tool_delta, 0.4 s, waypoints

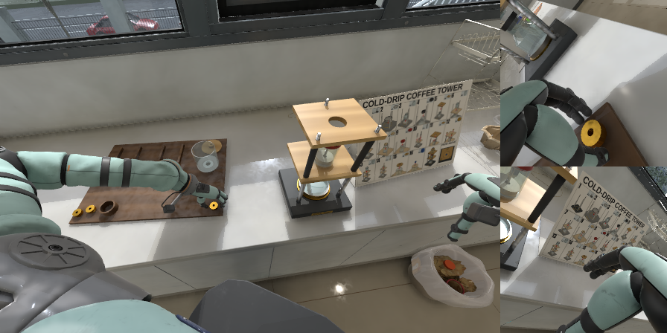R 342 329 160, 0 100 0, 38 0 93, 81, tips 13 -10 103, 18 89 104, 3 90 105. L -146 577 312, 0 100 0, -99 0 -14, 40, tips 12 -14 104, 20 -66 105, 5 -66 105. Base. Head 22 45. Camera 1383, -3 77 64, 100 4 0

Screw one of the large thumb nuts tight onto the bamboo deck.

R500500500t500500500 L500500503500500500495t500497500i500504500m500503500 B500500500
